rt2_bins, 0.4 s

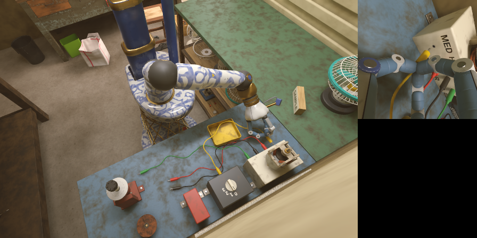R 559 272 46, 78 7 -62, 38 -84 39, 0, tips 0 -9 133, 5 3 131, -8 5 133. Base. Camera 713 -155 775, -47 18 -86, 45 89 -7

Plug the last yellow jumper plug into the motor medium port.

0 136 127 129 129 116 121 255 128 128 128 127 128 128 128 128 128 128 128 128
